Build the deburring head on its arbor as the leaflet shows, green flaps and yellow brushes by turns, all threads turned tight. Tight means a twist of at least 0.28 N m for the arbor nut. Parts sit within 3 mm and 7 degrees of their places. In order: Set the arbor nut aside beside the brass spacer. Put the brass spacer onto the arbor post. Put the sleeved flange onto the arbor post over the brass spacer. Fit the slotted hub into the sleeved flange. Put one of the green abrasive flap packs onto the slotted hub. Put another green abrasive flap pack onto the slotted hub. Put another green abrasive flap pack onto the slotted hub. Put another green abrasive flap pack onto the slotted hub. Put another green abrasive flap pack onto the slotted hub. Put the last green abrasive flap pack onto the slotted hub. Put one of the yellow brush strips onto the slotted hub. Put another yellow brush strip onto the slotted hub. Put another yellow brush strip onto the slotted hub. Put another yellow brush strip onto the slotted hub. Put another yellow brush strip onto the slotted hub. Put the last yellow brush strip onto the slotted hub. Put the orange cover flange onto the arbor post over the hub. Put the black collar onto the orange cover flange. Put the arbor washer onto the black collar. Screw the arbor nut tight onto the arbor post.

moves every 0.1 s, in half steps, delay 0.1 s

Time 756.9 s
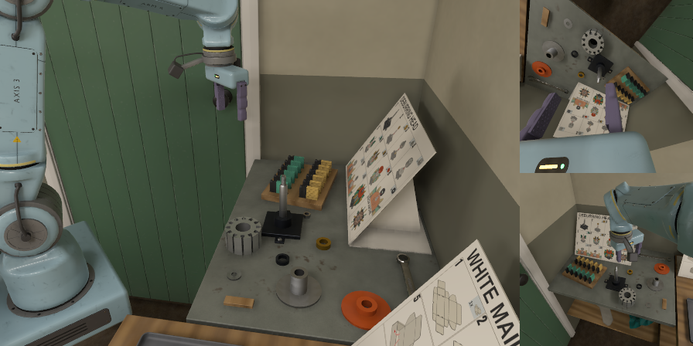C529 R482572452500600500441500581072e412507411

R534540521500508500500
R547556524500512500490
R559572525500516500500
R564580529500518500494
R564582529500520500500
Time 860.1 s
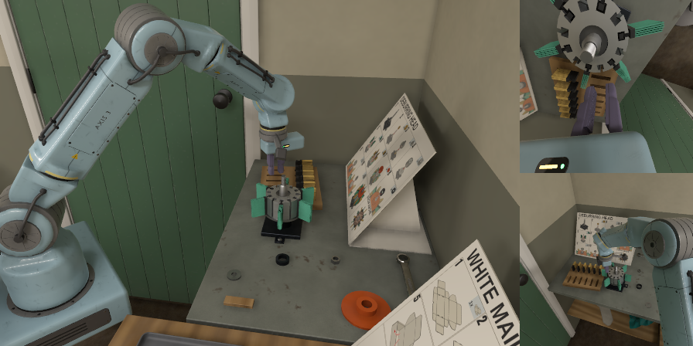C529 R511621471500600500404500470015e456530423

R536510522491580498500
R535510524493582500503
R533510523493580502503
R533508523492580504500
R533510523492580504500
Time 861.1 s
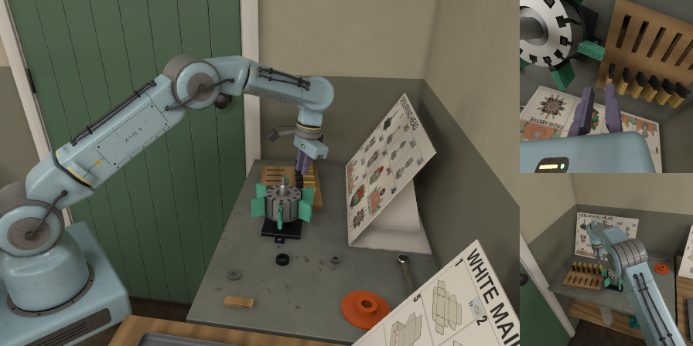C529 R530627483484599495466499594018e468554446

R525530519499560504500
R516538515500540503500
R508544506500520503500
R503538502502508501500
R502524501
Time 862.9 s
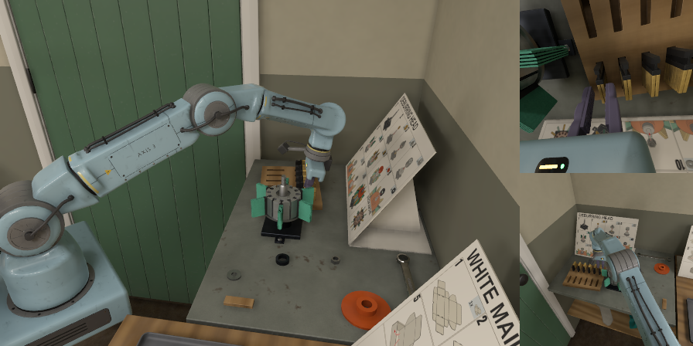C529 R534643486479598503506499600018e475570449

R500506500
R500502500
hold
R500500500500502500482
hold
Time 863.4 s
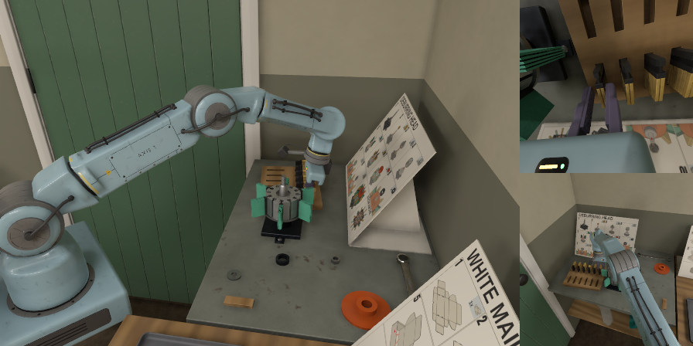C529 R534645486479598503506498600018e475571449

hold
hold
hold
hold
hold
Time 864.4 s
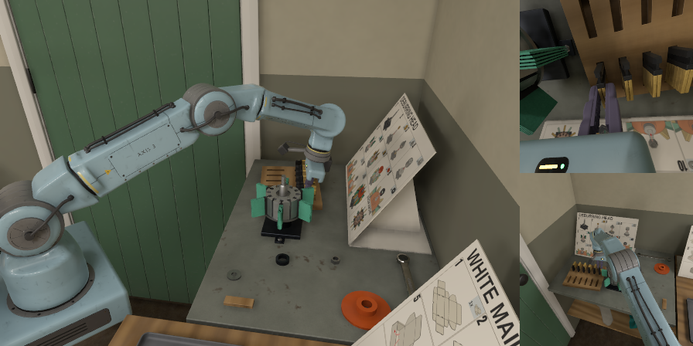C529 R534642486479598503507499600008e475570449

R499428492
R497424478
R495432454499504502500
R492440431499508502500
R489444416500510500500
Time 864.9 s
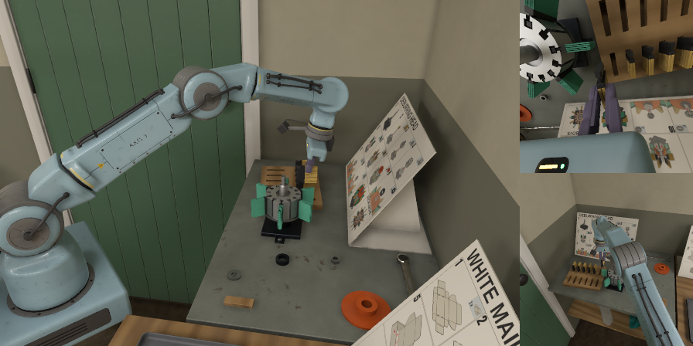C529 R534623478479598503509499600008e471560445

R487450412500508500500e478430443
R491468420500508500500
R493488434500506500500
R495512461499504502500
R497526480
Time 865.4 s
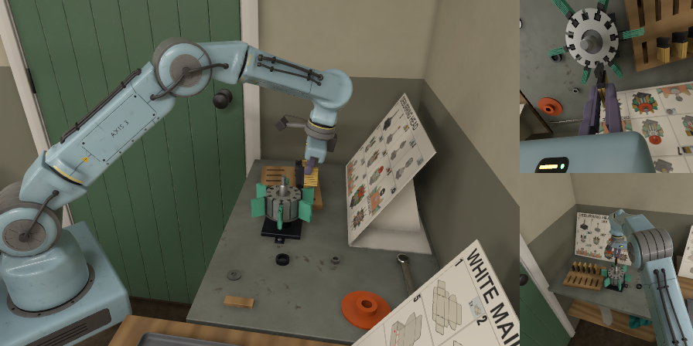C529 R531615458480598505516499599008e466544432

R500526493
R498514499
hold
hold
R502500501
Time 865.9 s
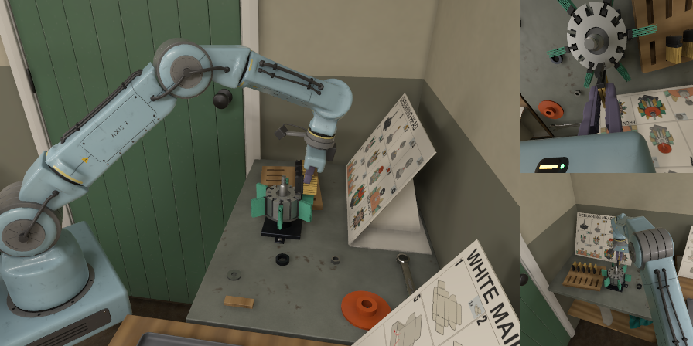C529 R531619457479598504516499599008e467544431

hold
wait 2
R501502498
R503504500501500498500
R503508500
R503510500503500500500
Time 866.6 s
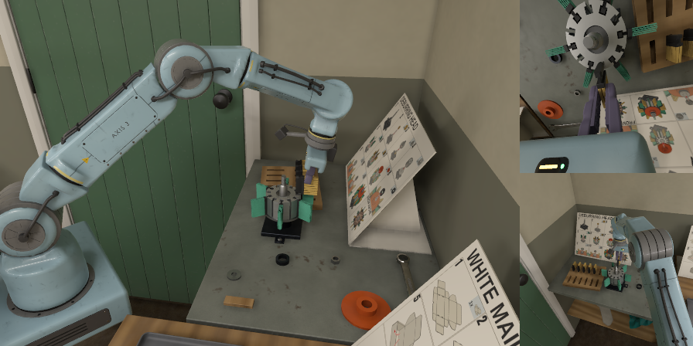C529 R531620457480598505516499599008e467544431

R501510498
R500506500
hold
hold
hold
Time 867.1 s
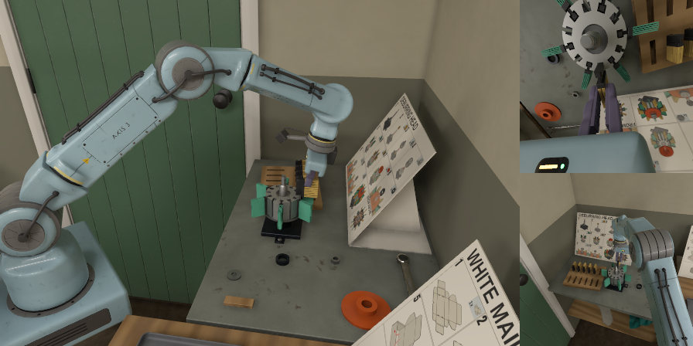C529 R531622457479598506516498599008e468545431

R500508500
R500516500
R500532500
R500542500
R501542498
R500532500
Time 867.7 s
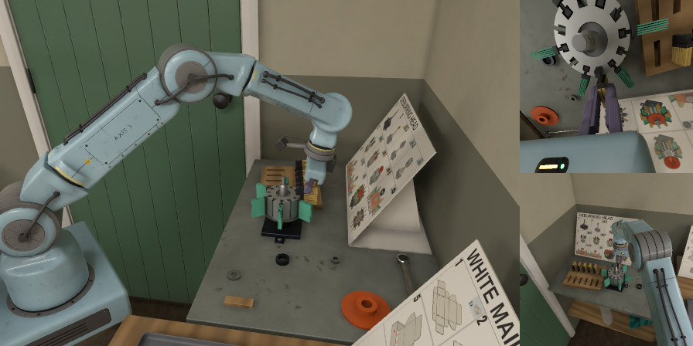C529 R531628457480598506516498599008e469547431

R500522500
R500512500
hold
hold
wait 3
R500502500500500500510
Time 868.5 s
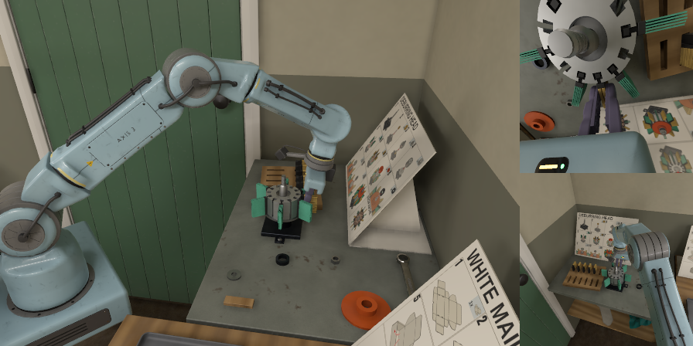C529 R531633457480598506516497599008e470548432

R500502500500500500506
hold
hold
R502498501
R500496503
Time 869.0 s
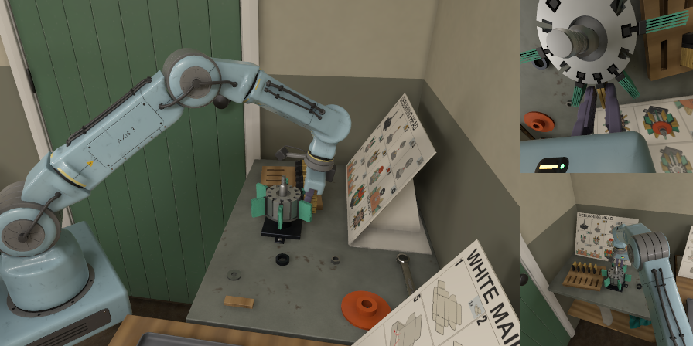C529 R531633457480598506516497599014e470549432

R499492504
R500486503
R502476504
R501460508
R501458526498500499500
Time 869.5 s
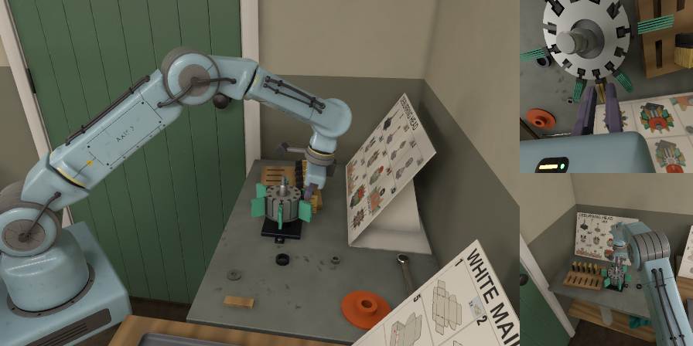C529 R531629458480598506516497599014e470548432

R503472548498496496500
R505494572499494494503
R506510590498494493500
R507518599498494493500
R508522602499492492500
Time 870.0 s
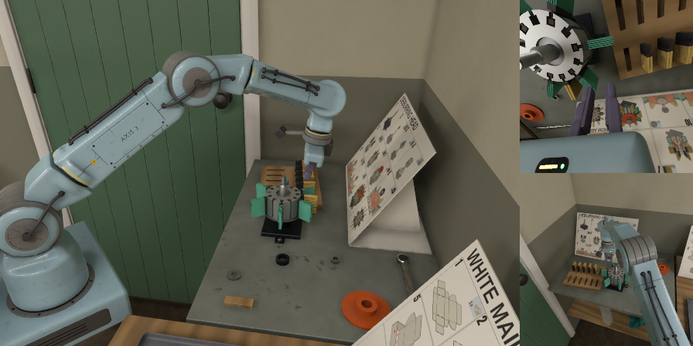C529 R533625475484599503512499599017e468551440

R506526590499492492500
R506536575499494494500
R504544551501498496500
R503546525
R501536508
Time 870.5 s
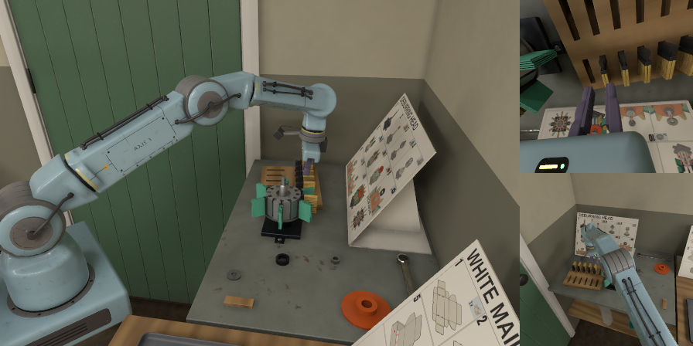C529 R534634495489599502508499600017e470566453

R502522501
R502508501
R500502500
hold
hold
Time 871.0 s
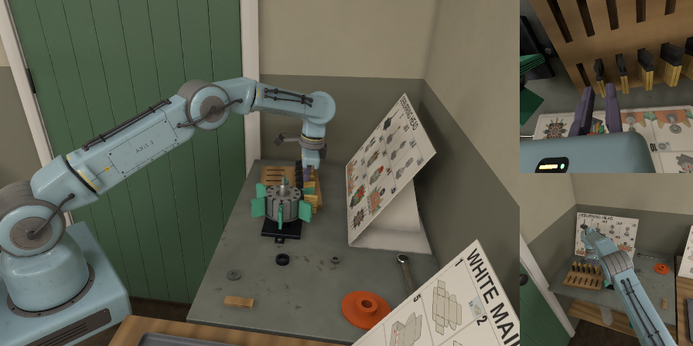C529 R534639495489599502508499600017e471569454

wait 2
R500504500500498500500
R500510500
R498520499
R498526496
R500524497
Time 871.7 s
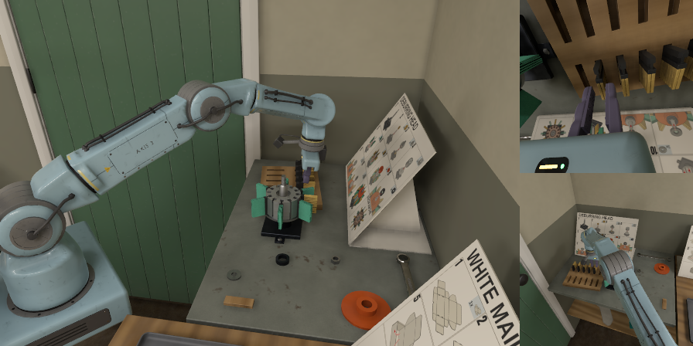C529 R534641495489599502507498600017e471570454

R500520497
R500512497
R500506497
R500502500
hold
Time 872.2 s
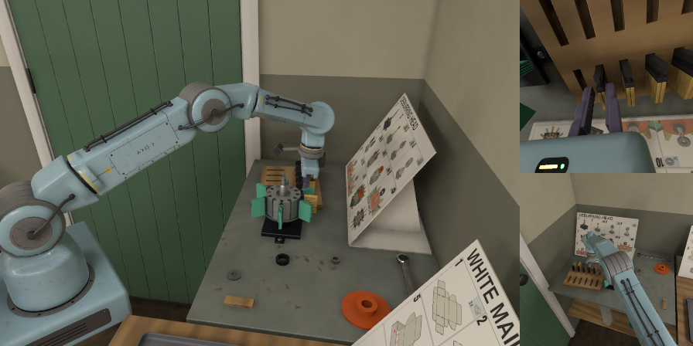C529 R534645494489599502507498600017e472571454

R500500500500498500483
hold
hold
hold
hold
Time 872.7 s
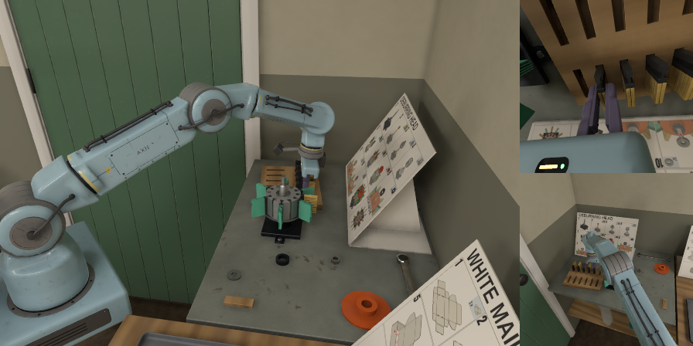C529 R534645494489599502506498600009e472571454

hold
hold
hold
R500492500
R500482500
R500460500
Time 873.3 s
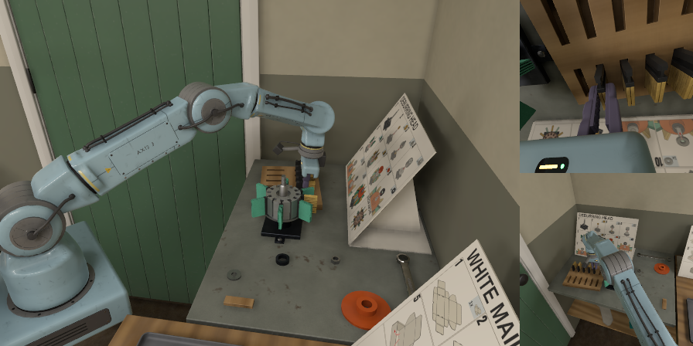C529 R534644494489599502506498600009e472570454

R498440499500498500500
R494426488500486500500
R488424473500472500500
R481428450500450500500
R472434431500432500500
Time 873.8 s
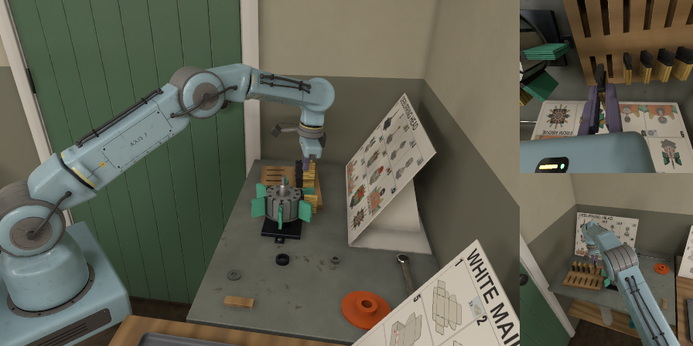C529 R532627490490599501491498600009e469561451

R468440423499422502500
R468446423497420500500
R473466434498430499500
R477490447500444500500
R488518470500466500500
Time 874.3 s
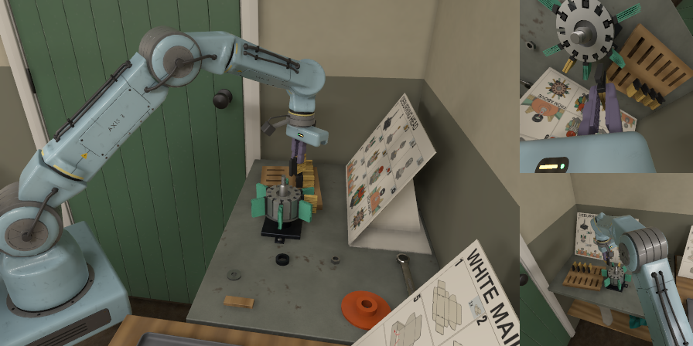C529 R524614471493600494430499572009e460540437

R495532486500486500500
R498530496
R500516500
R500506500500500500500
hold
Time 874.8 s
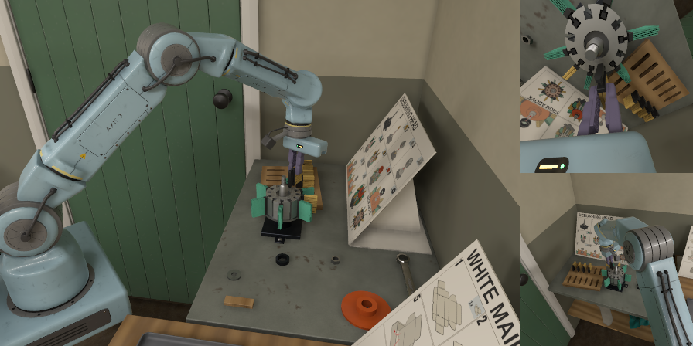C529 R523620469493600493423499563009e460538434

R500500500
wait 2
R503500502
R504500505
R505502506498498499500
R505504506
R504508505
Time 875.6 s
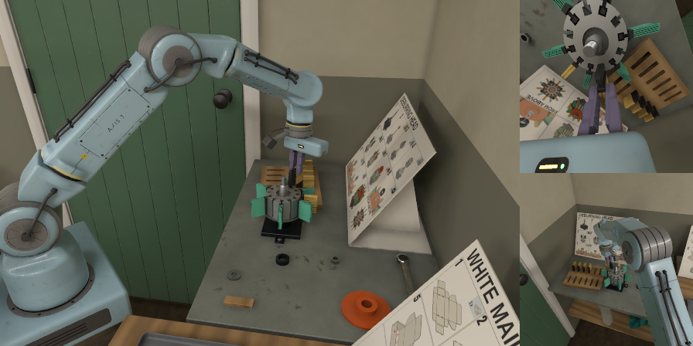C529 R524620469494600493422500563009e461539435

R502510501
R500508500
hold
R500502500
hold
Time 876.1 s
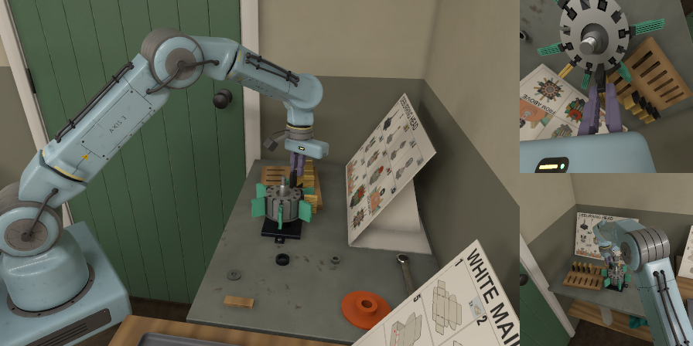C529 R524622470494600492422500563009e461540436

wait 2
R500506500
R500516500
R500532500
R500542500
R500540500
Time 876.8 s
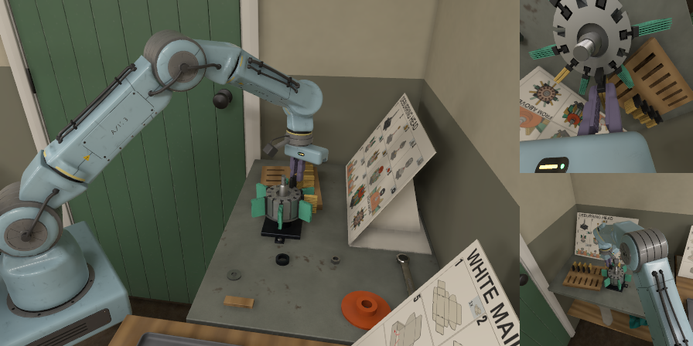C529 R524627470494600492422500563009e462542436

R500534500
R500522500
R500510500
hold
hold
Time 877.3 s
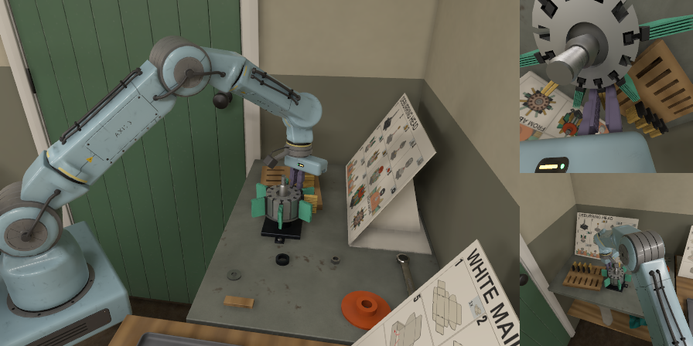C529 R524633470494600493422500563009e464544437

R500500500
hold
hold
R500500500500500500510
R500500500500500500506
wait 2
R499500502
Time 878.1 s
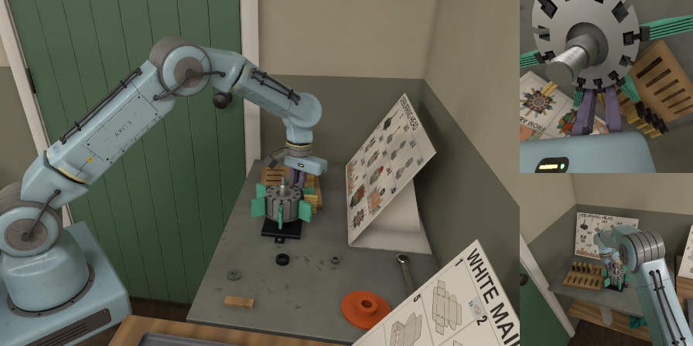C529 R524633470494600493422500563015e464544437

R498498503
R496492502
R497488500
R500476503500502500500
R502460507500504500500
R505456519501516498500
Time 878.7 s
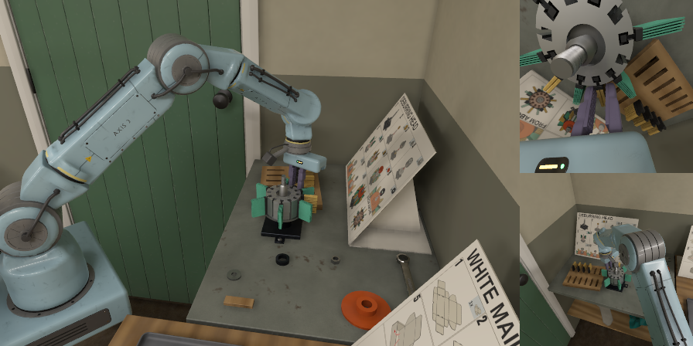C529 R524631471494600493423500563015e463543437

R512468540504532498500
R520490563505550496503
R526510581504566495500
R529520590504572495500
R531524592503574492500
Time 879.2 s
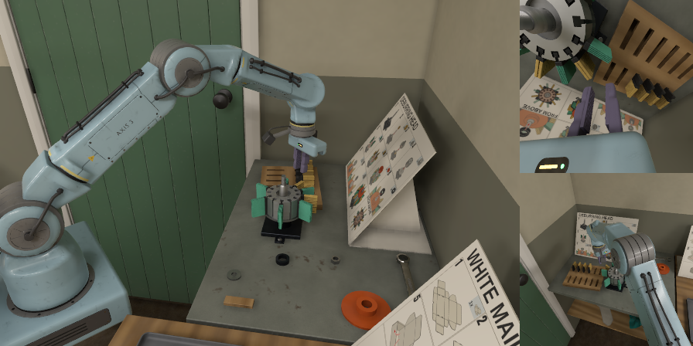C529 R528625483494600498450499587018e464548444

R528526582503568492500
R522534570502556494500
R516544548501540496500
R509546525501520496500
R504536508501508498500
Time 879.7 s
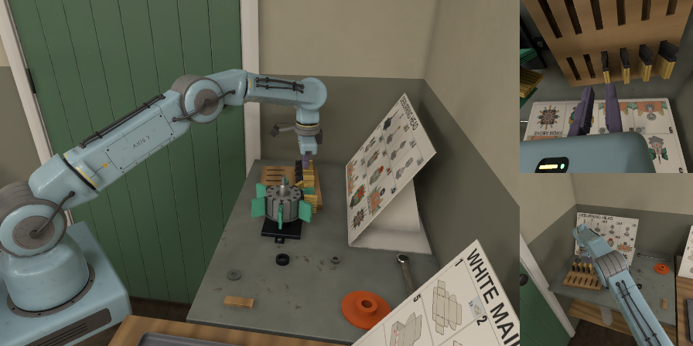C529 R535633503499600501504499600018e467568458

R502520501
R500508500
R500502500
hold
hold
hold
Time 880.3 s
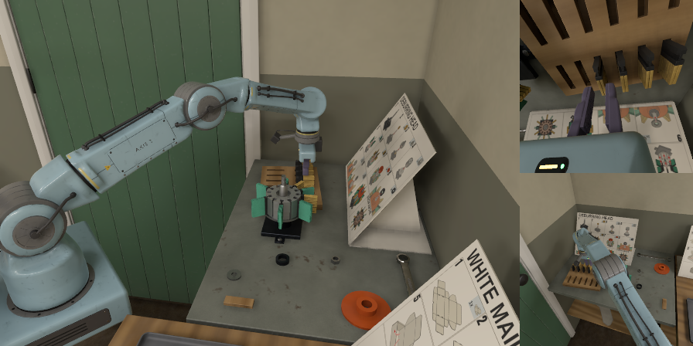C529 R535639504499600501508499600018e468571459

hold
R498504499
R498510499500498500500
R501520498
R501528498
R500526497500498500500
R500518497
